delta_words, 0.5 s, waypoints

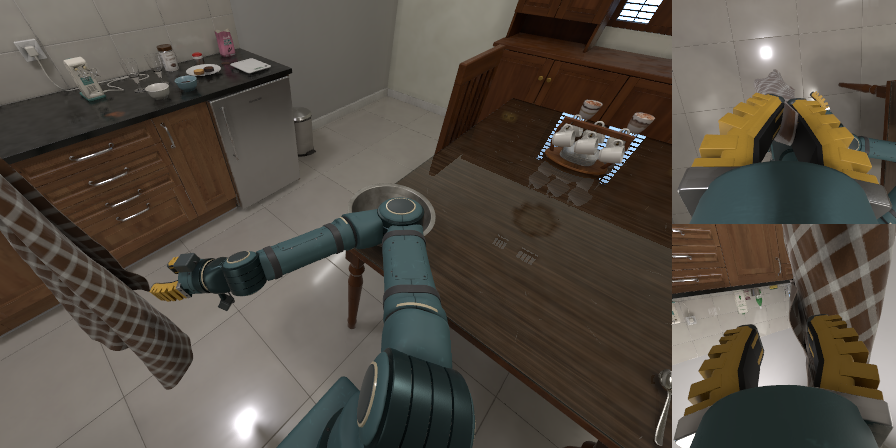R -359 527 348, -94 31 15, -16 0 -99, 40. L -476 145 324, -18 93 33, 87 -1 50, 0. Head -45 46. Camera 1504, 0 72 70, 100 0 0

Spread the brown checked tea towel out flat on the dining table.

R left 63 down 17 away 11 close 3 L right 0
